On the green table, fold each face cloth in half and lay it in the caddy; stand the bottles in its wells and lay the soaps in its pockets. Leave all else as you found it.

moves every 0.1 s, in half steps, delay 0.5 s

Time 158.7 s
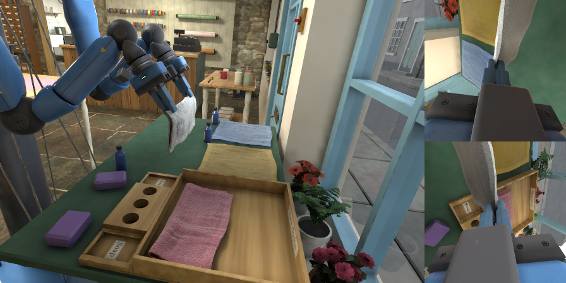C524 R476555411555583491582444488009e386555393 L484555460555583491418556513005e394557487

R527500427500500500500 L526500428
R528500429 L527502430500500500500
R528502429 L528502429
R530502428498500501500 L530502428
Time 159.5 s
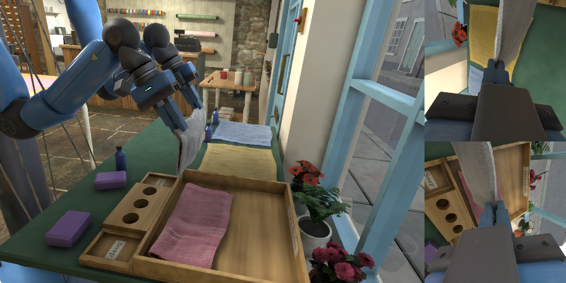C524 R488555379555583492582444488009e391554384 L495556428555583491418555513005e409552472

R538504431 L538504431
R541502432500500500500 L541504432
R541504436 L542504434
R540504439 L542504438
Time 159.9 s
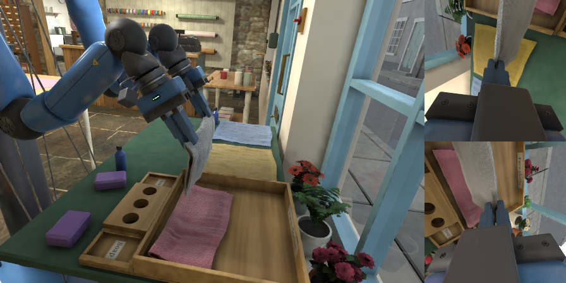C524 R496556362555583492582445488009e400551378 L503556411554584491417555513005e418544460

R535502448 L535504448
R529500458 L527502459
R520500473 L518500474
R510500484 L513500485
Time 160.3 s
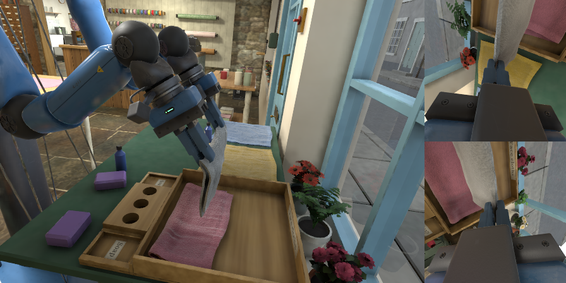C524 R506557347554583492583445488009e408547371 L512558395554584492417554513005e426535450

R504498494
L502498499500500500500
hold
hold
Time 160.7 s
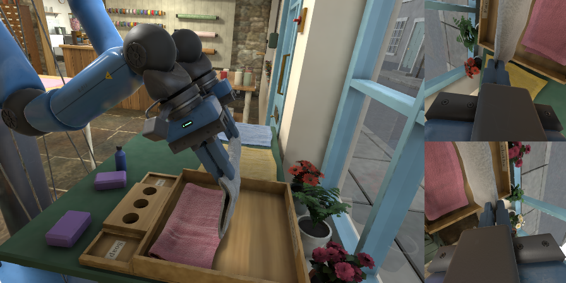C524 R512558337554583492583445488009e413543367 L519559385554584492417554513005e431527444

R500500500501500502500 L498500501
hold
hold
hold
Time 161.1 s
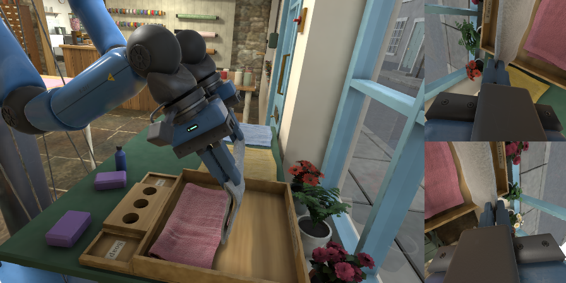C524 R514558335555583491583445488009e414542366 L521559383554584491417554513005e432525443

hold
R498502501 L500502500
R498506501 L499506498
R497514499 L497514499
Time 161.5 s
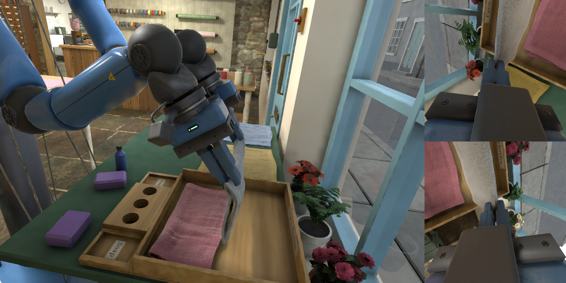C524 R514558335554584492583446488009e414542366 L521559383554584492417554513005e432525443

R495522498500502500500 L495522498
R492528497 L495528498
R489532496 L492530497
R486534498 L488532499
